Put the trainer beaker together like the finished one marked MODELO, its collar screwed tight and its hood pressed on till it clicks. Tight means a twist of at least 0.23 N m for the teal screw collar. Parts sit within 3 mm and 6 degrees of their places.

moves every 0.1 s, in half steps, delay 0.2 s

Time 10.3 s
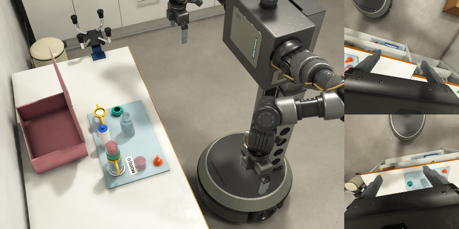C549 R500758583500600500539500408110e484678644 L560784424500600500539500408110e618697428

hold
B501500505
B505500519
B510500538
R499500496 L501502496 B515501554
L502504494 B518501564
B519501567
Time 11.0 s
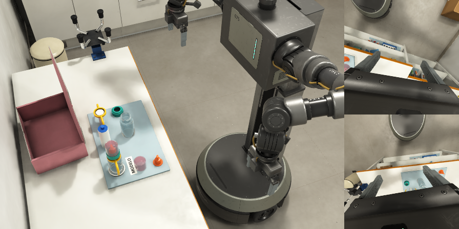C549 R499758579500600499544499410110e479678638 L566784423500600500543500410110e624697429

R501500498 B518501564
B515501555
B511500540
B506500523
hold
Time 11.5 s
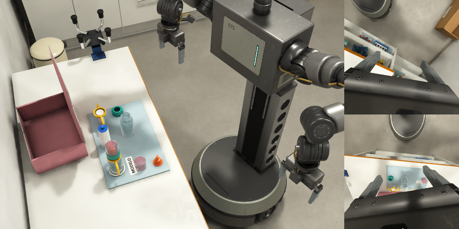C549 R493758549500600500564500423110e461678605 L595784414500600500563500423110e649697434

R500500506 L497498503
hold
hold
hold
hold
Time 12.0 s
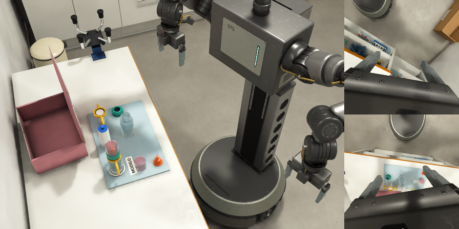C549 R493758547500600500566500424110e459678600 L598784414500600500565500424110e653697436

hold
hold
hold
hold
L501502498499502502500
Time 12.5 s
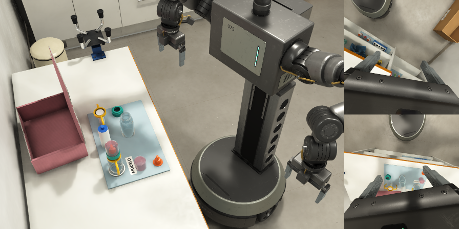C549 R493758547500600500565500424110e459678600 L598784414500600500565500424110e653697435

L504506495499508504500
L506512494496512507500
L507518492492518510500
L506524489491522514500
L502528488489528515500
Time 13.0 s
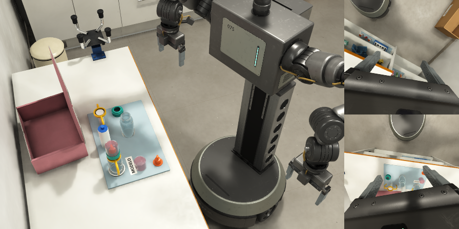C549 R493758547500600500565500424110e459678600 L599786413497600498561500421110e656699436

L496534488486534516500
L489540490484540518500e547570503
L477546494480544521500
L461548498476550522500
L442546502472554522500
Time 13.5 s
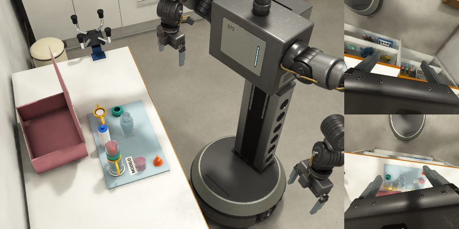C549 R493758547500600500565500424110e459678600 L599793411484598491541499409110e666712436

Re498500499 L426544507467558523500e513626492
L403538514460562525500e497642489
L381528522456564525500e477642486
L359512531449568525500e451632482
L346498544444568523500e427626480
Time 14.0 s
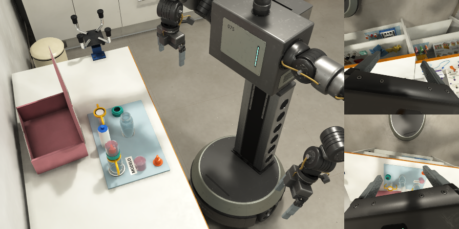C549 R493758547500600500566500424110e459679600 L581804412456588480493475403110e672740435

L336486557439568520500e403620476
L338484570436564515500e386608477
L347490586434562508500e368594479
L361502601432560501500e361582487
L371502615429560498500e352570495
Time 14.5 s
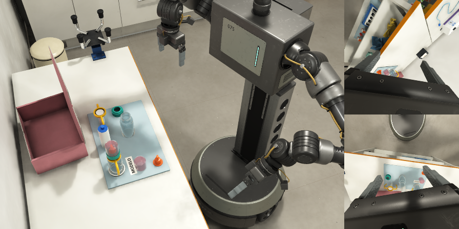C549 R493758547500600500565500424110e459678600 L544803425431568475455432442110e653770429

L381492623425558496500e346552499
L388478629422558499500e341536508
L398464628421554503500e344520513
L410452630420552507500e348506521
L425442629419550509500e355492525
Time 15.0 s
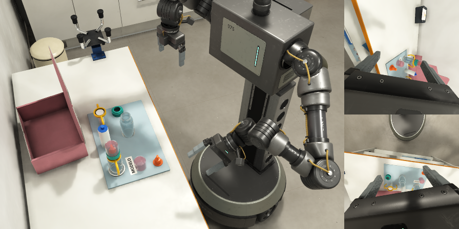C549 R493758547500600500565500424110e459678600 L517802450420555475442419509110e616785428

L439438625420546511500e365482531
L452438619423540515500e377478535
L467444613427536516500e389476537
L480458603432534513500e403476537
L496478589438530509500e425482534
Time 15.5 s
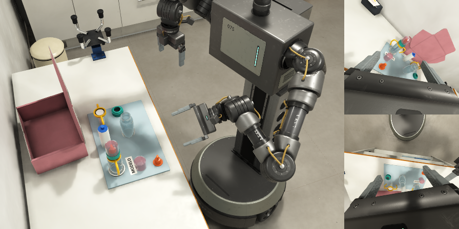C549 R493758547500600500565500424110e459678600 L499789480407532480465446577110e582784434

L506502570448524506500e447494533
L515518551457518503500e466506527
L516524535468514500500e480510521
L513522523477510499500e489510513
L510516514486506497500e496508507
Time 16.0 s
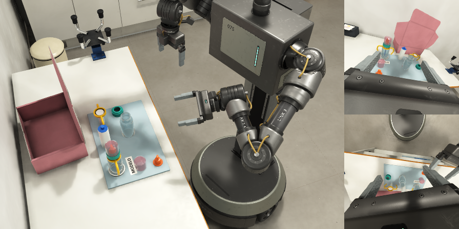C549 R493758547500600500565500424110e459678600 L498786501402517491489491599110e565781443

hold
hold
hold
R480516497500508500500 L483500513500500500495e478486510
R458532494500518500495e484518503 L465500530500500500483e453468520
R432552490500534500500e478528503 L441500550e424444534
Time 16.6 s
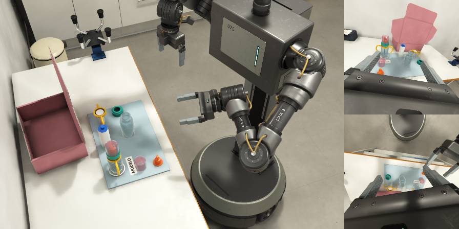C549 R493758547500600500565500424110e459678600 L499789503402518493493500600110e564782444

R415562489500544500490e481526506 L427502560500500500488e410424544
R408568486500556500500e474534502 L422500563e406412555
R410568487500562500484e468544500 L428500558500500500497e415412558
R410568487499570502500e465554497 L444498547e434422552
R410570487499574502487e465558497 L459500535e453436541
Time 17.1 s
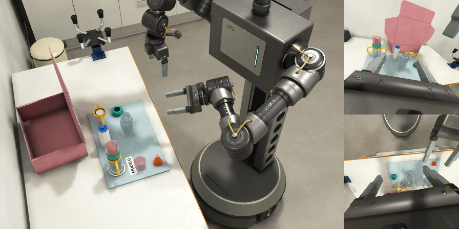C549 R478770545501600500542500409110e454685600 L486789514402517493493500600081e547769453

R408568484499576502500 L477500518e475460523
R408568484499578502494 L491500508
R408568484499580502500
R408570484499580502495
R408570484499578502500
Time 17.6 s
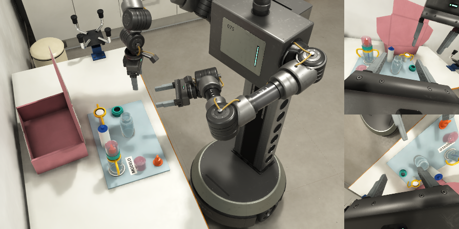C549 R456787541501600500482500402083e446698599 L477789522402517493493500600078e537756462

R408570484499576502495
R408570484499572502500
R408570484499568502497
R411566483499558502500
R415564484499550502500
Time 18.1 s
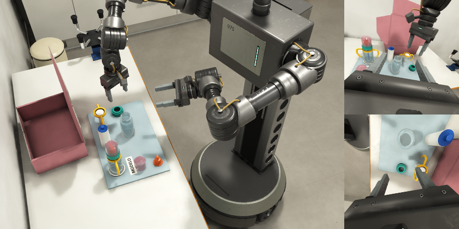C549 R434804538501600500427501432073e441713594 L477789522402517493493500600078e537756462

R430552487499536502500
R451538490497526501500
R473518493
R489506496499506502500
hold
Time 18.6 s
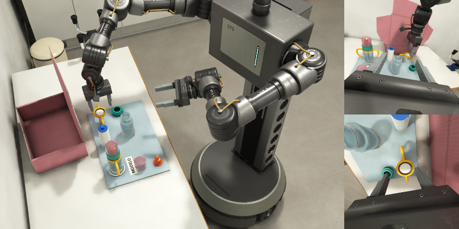C549 R415818535501600500407501463070e440725586 L477789522402517493493500600078e537756462

R501500498
hold
hold
hold
R501514498
R501526496
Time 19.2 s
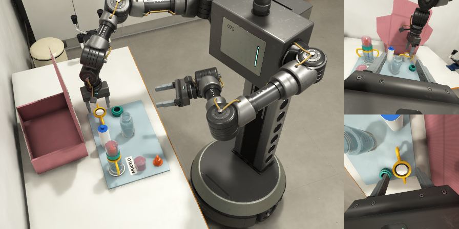C549 R414819535500600500406500466070e440726585 L477789522402517493493500600078e537756462

R501534498
R499530497
R500518500
R500508500
hold
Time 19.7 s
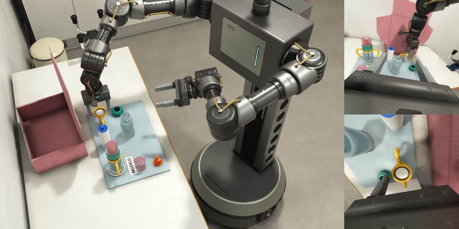C549 R414824534500600500406500466070e440729584 L477789522402517493493500600078e537756462

hold
hold
R500500500500500500483
hold
hold
hold
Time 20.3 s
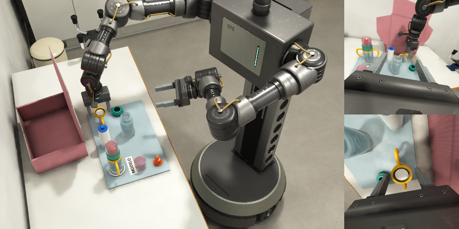C549 R414825534500600500406500466070e440730584 L477789522402517493493500600078e537756462

hold
hold
R503476499500508500500
R505450497500520500500
R515426492498548499500
R527420490500574500500e504460508
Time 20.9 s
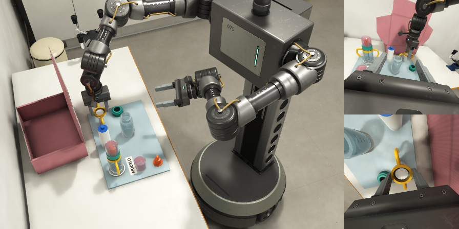C549 R414823534500600500405500469054e440730584 L477789522402517493493500600078e537756462

R535424484500592500500e508454503
R538434481500598500500e511450499
R542446480500598500500e512456496
R545452479500598500500e513458492
R545456479500598500500e514462490
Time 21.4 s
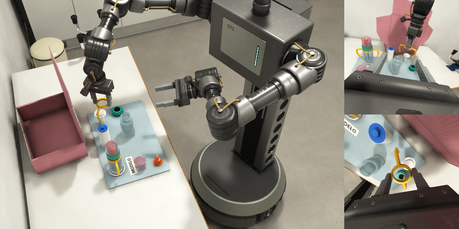C549 R421806531500600499406500534054e441719586 L477789522402517493493500600078e537756462

R547456478500600500500e515460486
R552460475501600498500e518460485
R556462472500598500500e518464483
R563472470500594500500e520468479
R565482469500588500500e516478476
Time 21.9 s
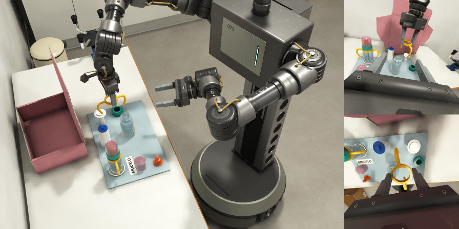C549 R432795526500600500460500592054e444710584 L477789522402517493493500600078e537756462

R552504475501568498500e509496480
R534520486501546498500
R515522494500524500500
R505510497498510499500
hold
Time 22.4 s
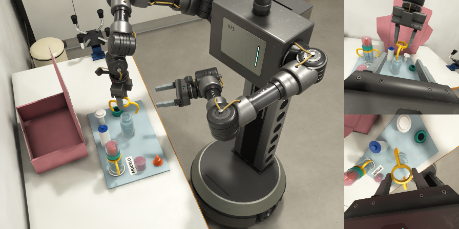C549 R444794520500600500514500599054e447706579 L477789522402517493493500600078e537756462

hold
hold
hold
hold
R498524499
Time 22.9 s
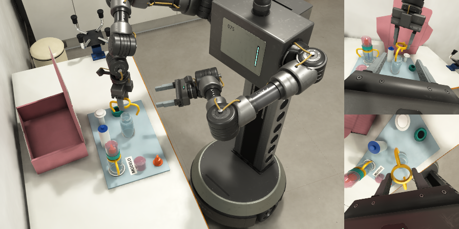C549 R445795520500600499519501598054e447708579 L477789522402517493493500600078e537756462

R498548499
R498570499
R499572497
R501562498
R503542499
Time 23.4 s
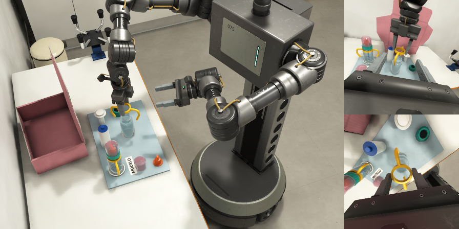C549 R444805520500600500519500598054e446713578 L477789522402517493493500600078e537756462

R502528501
R502524501
R500526500
R498524499
R500524500
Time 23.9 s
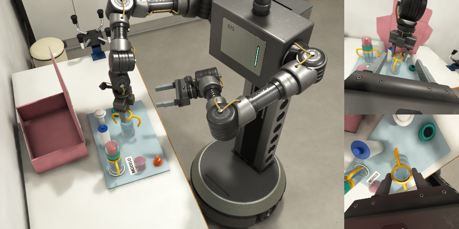C549 R444814519500600500519500598054e444720576 L477789522402517493493500600078e537756462

R500522500
R502514501
R500506500502500501514
hold
hold
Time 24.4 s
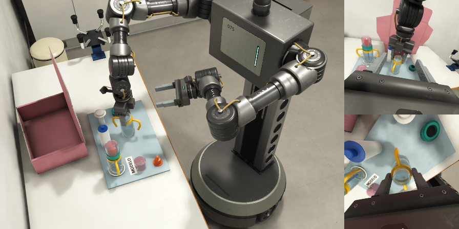C549 R444819519500600499519500598054e444724575 L477789522402517493493500600078e537756462

hold
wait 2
R498472499500506500496e503476505
R491444495500512500481e507460504
R469426479500526500500e513458494
R446434461500540500473e520472471
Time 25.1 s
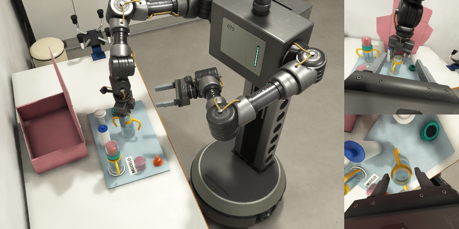C549 R444818519500600500520500598068e444723575 L477789522402517493493500600078e537756462

R420456444500550500500
R410484436500552500494
R420504444500542500500
R442510458499526502500
R468506477499512502500
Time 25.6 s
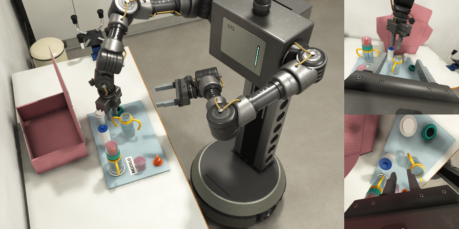C549 R430805510501600500550500587029e449718566 L477789522402517493493500600078e537756462

R486502491
hold
hold
R500502500
hold
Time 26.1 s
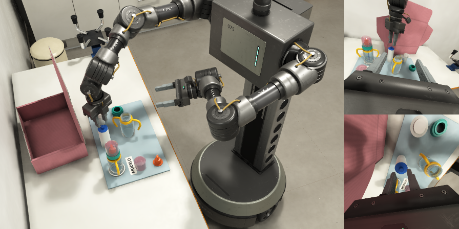C549 R422806504500600500560500580029e454723556 L477789522402517493493500600078e537756462

hold
hold
R500516500
R501534498
R501544498
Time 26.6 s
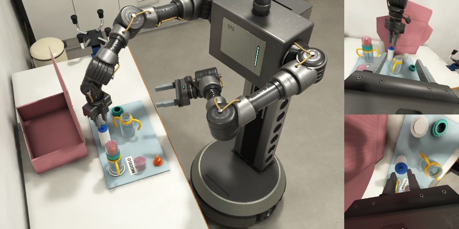C549 R422807504500600500560500580029e454723556 L477789522402517493493500600078e537756462

R499536497
R500522500
R500508500
hold
hold
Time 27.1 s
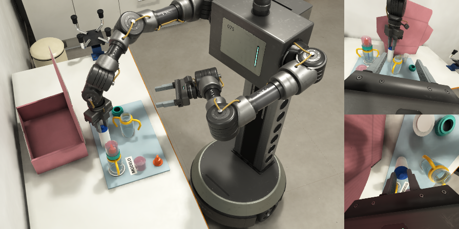C549 R422815504500600500560500580029e454728555 L477789522402517493493500600078e537756462

hold
R500500500500500500484
hold
hold
hold
R500500500500500500497
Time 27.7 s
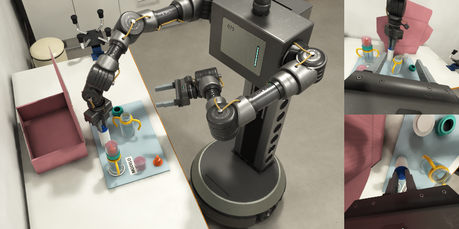C549 R422815504500600500560500580014e454728555 L477789522402517493493500600078e537756462

hold
hold
R502500501500500500496
R502500501500500500508
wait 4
R500470500
R500438500
R501402498
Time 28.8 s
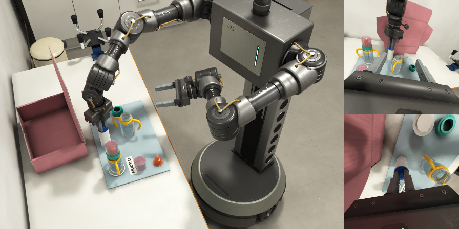C549 R422815504500600500560500580014e454728555 L477789522402517493493500600078e537756462

R502388501
R504386501
R509398505e524424504
R531424521502500501500e504422537
R556450542e484424573
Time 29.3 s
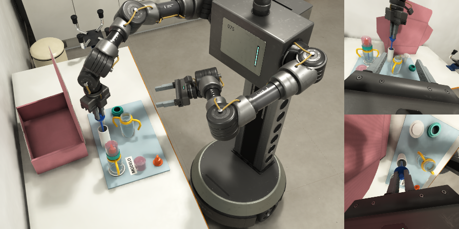C549 R422796504500600499560500580014e457716556 L477789522402517493493500600078e537756462

R582478559e467442601
R592494566
R582506557
R560508541e484488549
R535508522e496486526
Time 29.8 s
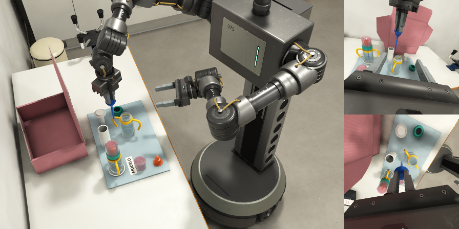C549 R436782514499600500560501580014e453700572 L477789522402517493493500600078e537756462

R516504508e503486509
R506502502e504492501
hold
hold
hold
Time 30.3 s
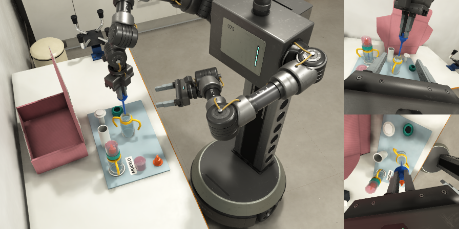C549 R444784519500600500560500580014e452697578 L477789522402517493493500600078e537756462

hold
R501524498
R500552500
R500578500
R500586500
R500588500
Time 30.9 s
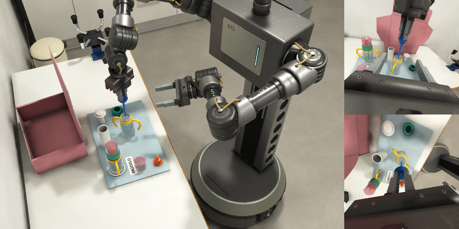C549 R444788519500600500560500580014e451700578 L477789522402517493493500600078e537756462

R502580501
R502560501e492534491
R502542501
R500528500
R500522500
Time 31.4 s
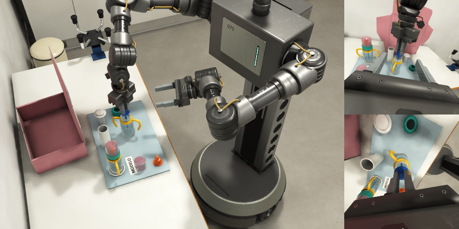C549 R444807519500600500560500580014e447712575 L477789522402517493493500600078e537756462

R500516500
R500508500500500500515
hold
hold
hold
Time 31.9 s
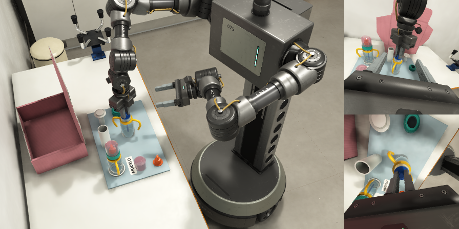C549 R444812519500600500560500580014e446715574 L477789522402517493493500600078e537756462

hold
R500500500
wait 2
R501484498
R506468494
R523462474500494500500
R544470451500488500504
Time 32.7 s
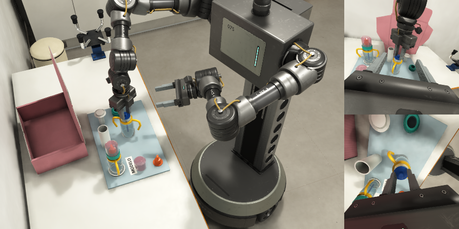C549 R444812519500600500560500580029e446715574 L477789522402517493493500600078e537756462

R564480427500480500500
R576488411500474500507e549490417
R583500403500468500500e558498408
R580510404500464500503e564504408
R581528409500464500500
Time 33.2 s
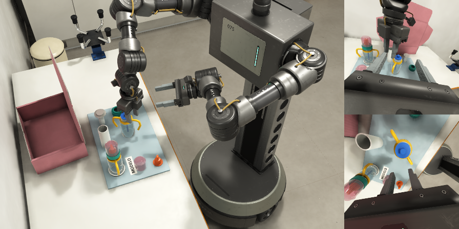C549 R453805509500600500552500585036e453711563 L477789522402517493493500600078e537756462

R575546413500464500500
R564570427498468499500
R549584441498472499503
R528582465498480499500
R514566484500486500500
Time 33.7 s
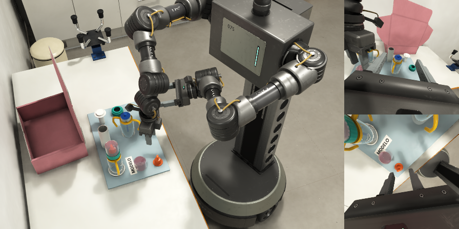C549 R474813485500600501523499597039e469717541 L477789522402517493493500600078e537756462

R503538497
R502516501
hold
R500500500
hold
